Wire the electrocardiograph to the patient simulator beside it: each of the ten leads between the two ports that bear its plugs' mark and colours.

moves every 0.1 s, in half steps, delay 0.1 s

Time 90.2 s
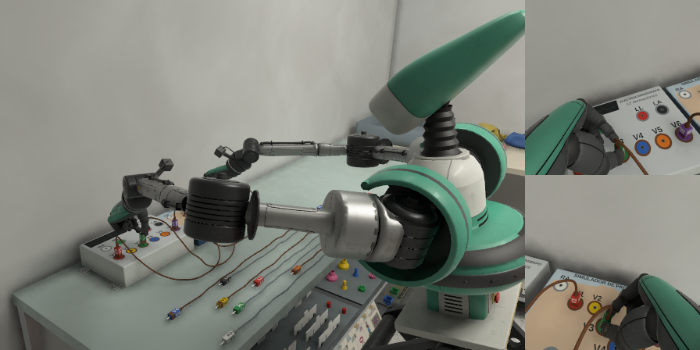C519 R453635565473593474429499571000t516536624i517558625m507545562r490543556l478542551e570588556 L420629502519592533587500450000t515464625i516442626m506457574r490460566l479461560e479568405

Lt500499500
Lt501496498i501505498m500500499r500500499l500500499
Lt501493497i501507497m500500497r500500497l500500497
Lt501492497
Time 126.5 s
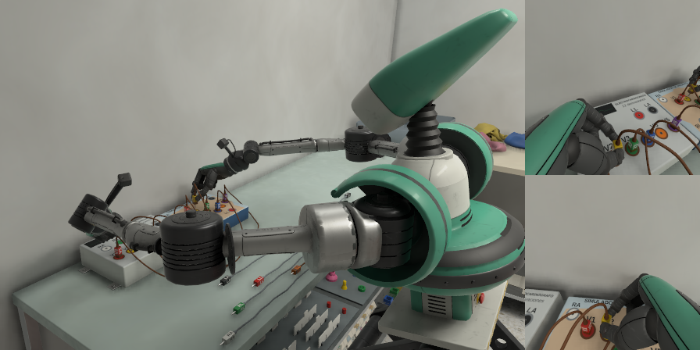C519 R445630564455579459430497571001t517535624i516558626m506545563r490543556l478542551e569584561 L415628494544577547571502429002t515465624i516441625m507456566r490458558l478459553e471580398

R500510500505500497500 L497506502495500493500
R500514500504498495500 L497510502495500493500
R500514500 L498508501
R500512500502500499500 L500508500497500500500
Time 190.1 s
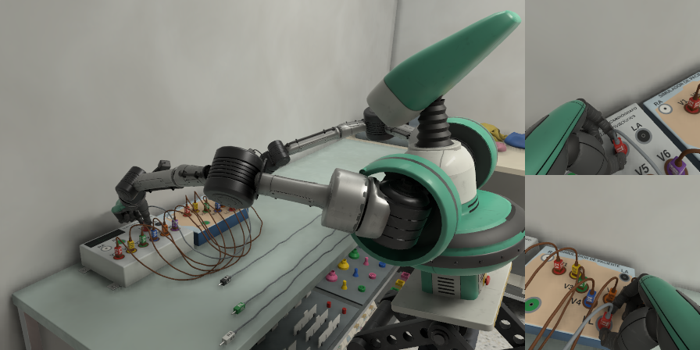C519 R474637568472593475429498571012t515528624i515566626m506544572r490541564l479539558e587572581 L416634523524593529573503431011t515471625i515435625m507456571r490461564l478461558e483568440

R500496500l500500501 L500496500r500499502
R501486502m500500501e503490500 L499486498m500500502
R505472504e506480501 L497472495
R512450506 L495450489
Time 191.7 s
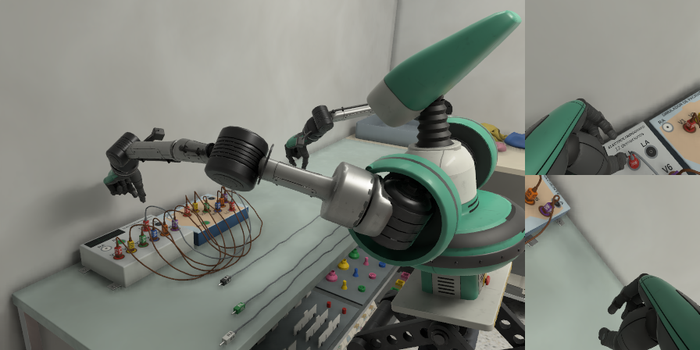C519 R530614601521592533421496561011t515528625i515566626m506543574r490541566l478539559e622558585 L414613521524593529573503431011t515471625i515435625m507456574r490460566l479461559e485558438

R609492558536494465500e577546498 L500488500
R584494544528496473500e558542496 L500492500
R555496530519498482500 L502494499
R526498513510498490500
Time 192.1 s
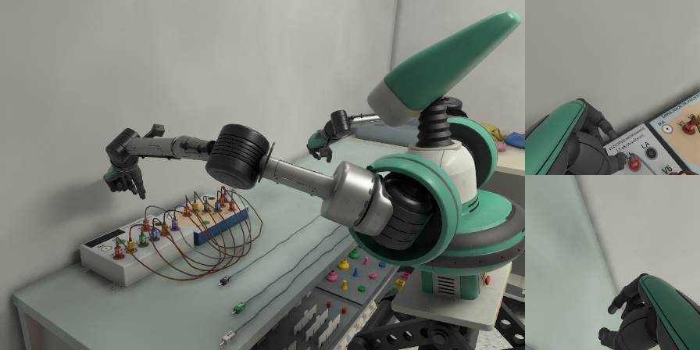C519 R551611613537575555418499557011t515528625i515566626m506543574r490541566l478539559e638567584 L414610521524593529573503431011t515471625i515435625m507456574r490460566l479461559e485557438

R508500504
hold
hold
L500500500 B499499500
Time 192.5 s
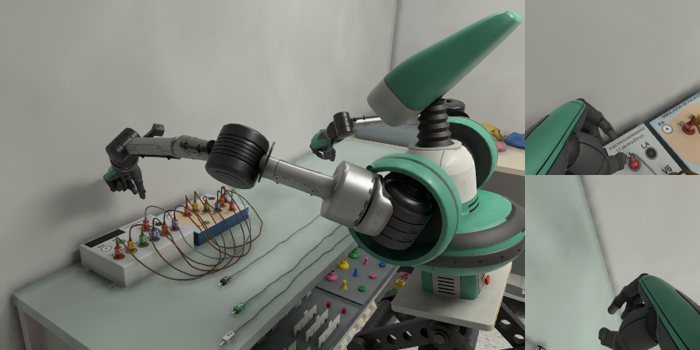C519 R552611614538573556417500556011t515528625i515566626m506543574r490541566l478539559e639567584 L414610521524593529573503431011t515471625i515435625m507456574r490460566l479461559e485557438

B491499500
B477498500
B461496500
R511490492 B449495501
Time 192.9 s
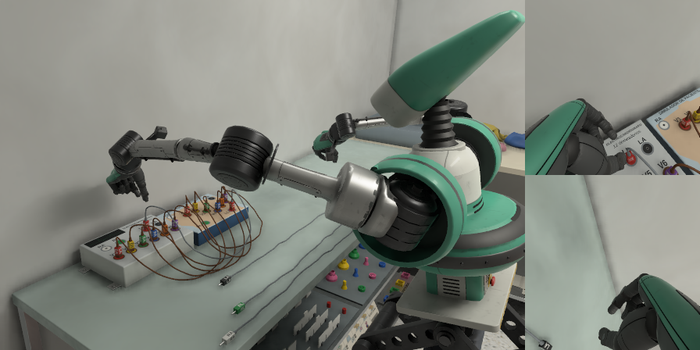C519 R558612610539573556417501556011t515528625i515566626m506543574r490541566l478539559e646567580 L420612517525593529573502431011t515471625i515435625m507456574r490460566l479461559e493557434

B443494501
B444495501
B452495500
B465497500
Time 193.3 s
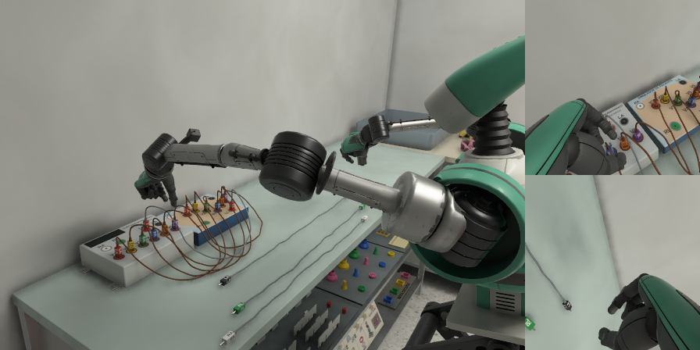C519 R580611598538574556417499556011t515528625i515566626m506543574r490541566l478539559e665567569 L442610505524593529573503432011t515471625i515435625m507456574r490460566l479461559e512557422

B482498500
hold
hold
hold
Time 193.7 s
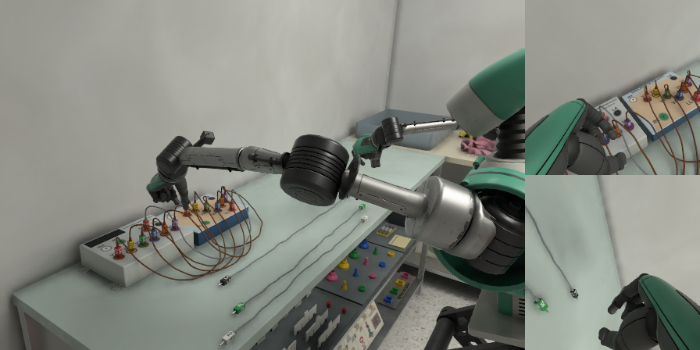C519 R583611596538574556417500556011t515528625i515566626m506543574r490541566l478539559e670567567 L445611503524593529573503432011t515471625i515435625m507456574r490460566l479461559e516557420

hold
hold
L503494498500500500500
hold
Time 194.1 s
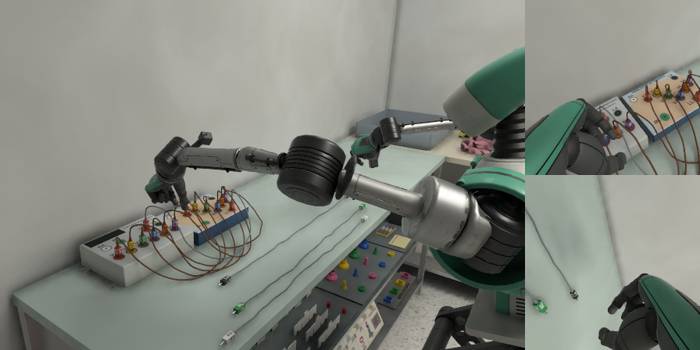C519 R583611596538573556417499556011t515528625i515566626m506543574r490541566l478539559e669567567 L445610503524593529573503432011t515471625i515435625m507456574r490460566l479461559e516557420

hold
hold
hold
L502498499
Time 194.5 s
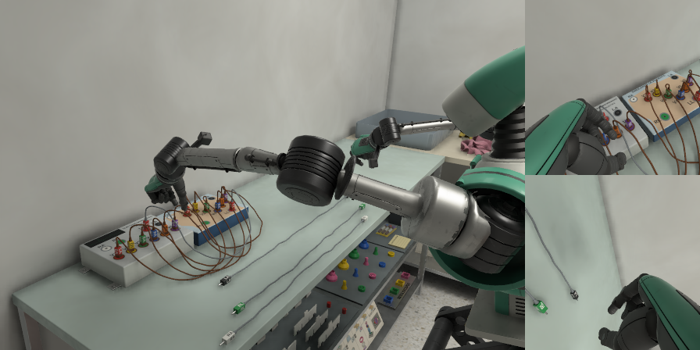C519 R583611596538573556417500556011t515528625i515566626m506543574r490541566l478539559e669567567 L445610503524593529573502432011t515471625i515435625m507456574r490460566l479461559e516557420

L501500502501500502500
L501502509505502504500
L504504519509504506500
L507508527513506508500
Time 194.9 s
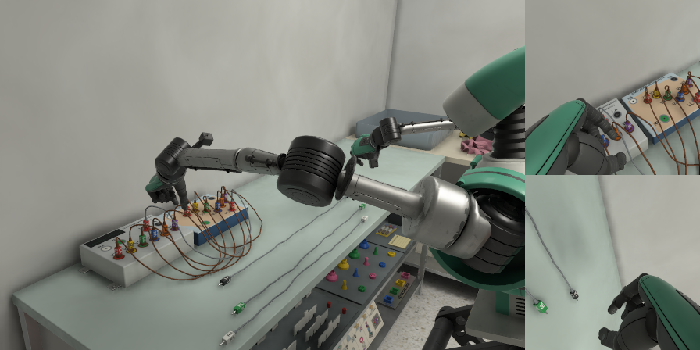C519 R583611596538573556417500556011t515528625i515566626m506543574r490541566l478539559e669567567 L445611505522592531572506431011t515471625i515435625m507456574r490460566l479461559e516558420

L510508535516508513500
L511508544520508518500
L511504548525506522500e495512489
L512502548526502523500
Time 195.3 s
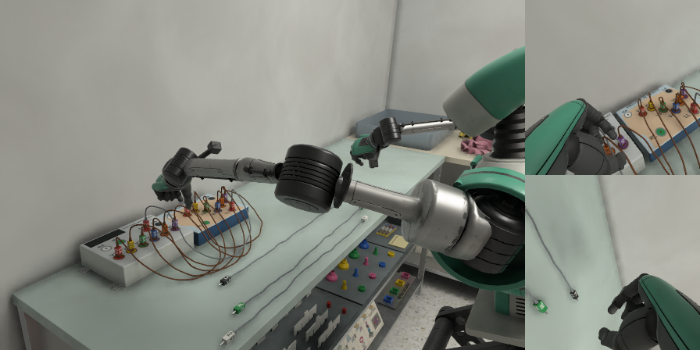C519 R583611596538573556417500556011t515528625i515566626m506543574r490541566l478539559e669567567 L447612514514589543566524429011t515471625i515435625m507456574r490460566l479461559e515561418

L512498545525498526500
L512494542527492528500
L512490535523486530500
L511488526519480531500
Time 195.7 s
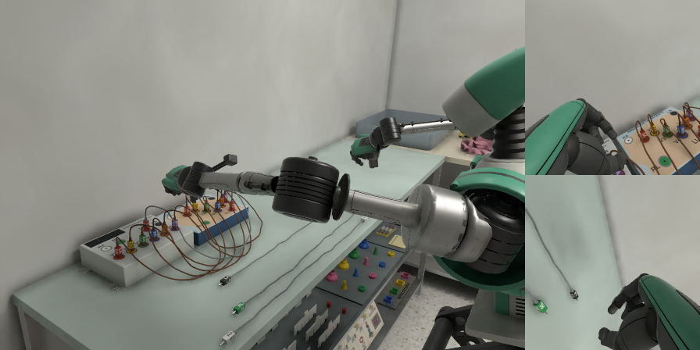C519 R583611596538573556417500556011t515528625i515566626m506543574r490541566l478539559e669568567 L449611523495581558562548438011t515471625i515435625m507456574r490460566l479461559e514565414

L510486515513476530500e494522477
L509488499507470527500e494530470
L509494482499466523500e494532467
L513496469490464521500e497526471
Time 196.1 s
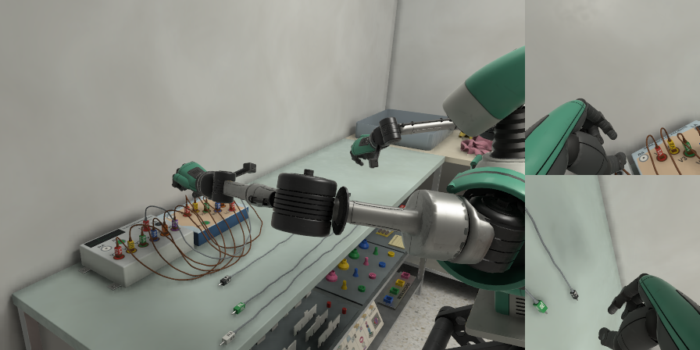C519 R583611596538574556417500556011t515528625i515566626m506543574r490541566l478539559e669567567 L450608524468574559562564454011t515471625i515435625m507456574r490460566l479461559e513569408

L517502454481462515500e498524470
L525504441472462512500e500520468
L533508428463464506500e500522468
L542510420457468501500e501522470
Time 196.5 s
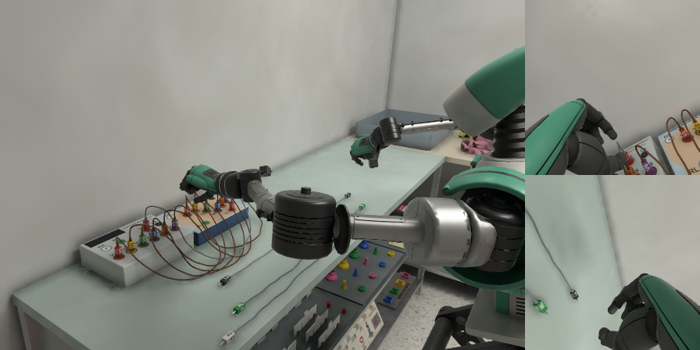C519 R583611596538574556417500556011t515528625i515566626m506543574r490541566l478539559e669567567 L454609512448579534567562459011t515471625i515435625m507456574r490460566l479461559e512574402

L549512412452472497500e501520470
L555510408449476494500e502516472
L561510406447480491500e503516473
L564502407446486489500e504510475
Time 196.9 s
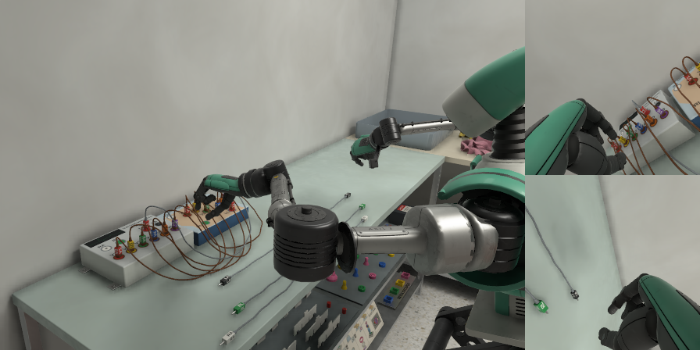C519 R583611596538573556417500556011t515528625i515566626m506543574r490541566l478539559e669568567 L464611494447585501575547454011t515471625i515435625m507456574r490460566l479461559e513577397

L564500407446490489500e504510478
L562498411449492487500e503510481
L556496420455494488500e503508481
L550492429458496488500e502506486
